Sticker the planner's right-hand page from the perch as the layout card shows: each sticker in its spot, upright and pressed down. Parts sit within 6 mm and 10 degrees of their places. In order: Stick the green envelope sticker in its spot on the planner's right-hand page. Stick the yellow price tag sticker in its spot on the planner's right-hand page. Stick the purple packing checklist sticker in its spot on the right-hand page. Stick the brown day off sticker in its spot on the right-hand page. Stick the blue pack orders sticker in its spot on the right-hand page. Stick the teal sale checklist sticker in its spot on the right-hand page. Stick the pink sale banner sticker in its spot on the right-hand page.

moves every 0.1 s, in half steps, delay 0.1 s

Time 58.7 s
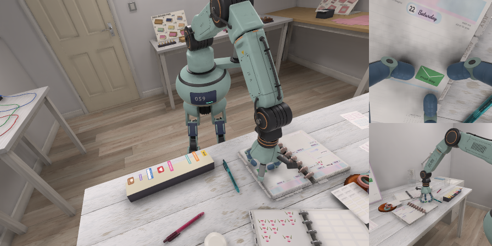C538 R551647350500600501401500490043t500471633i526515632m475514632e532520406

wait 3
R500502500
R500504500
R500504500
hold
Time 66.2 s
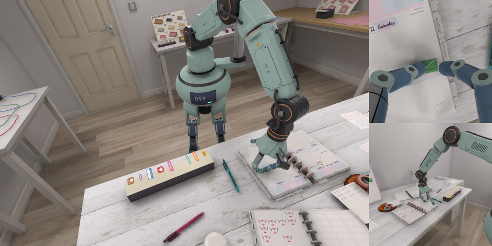C538 R551641351481598498414484548089t500477651i518510647m402556627e538519409

R477450511491458494500t500515496
R470452516489450494500t500518495
R467456517487448493500t500514495
R465460519487446495500
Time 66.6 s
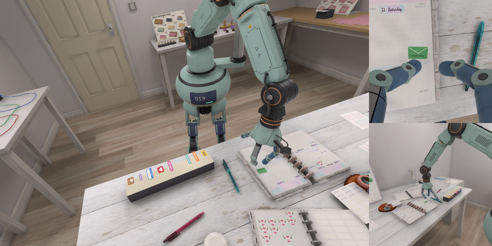C538 R547632353487598488403490524086t500481650i518510647m402556627e533506415

R461464520486446497500
R456472521484448497500
R452478524484448499500t500501500
R447486525483450502500
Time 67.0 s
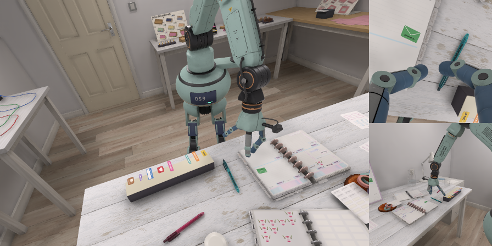C538 R539624357498596473402493484082t500488647i518510647m402556627e524493423

R447492527483452502500
R462496524489464502500
R472500516491478502500
R476502509493486503500
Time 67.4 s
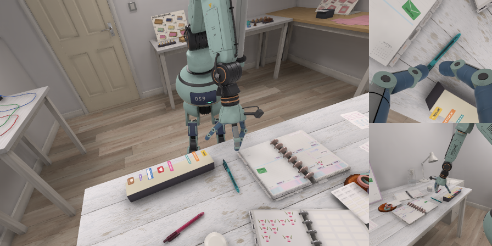C538 R529621362507593463413488453081t500488647i518510647m402556627e516487427

R477502509493486505500
R477500511491484504500
R472500514489482504500
R456502521485472505500
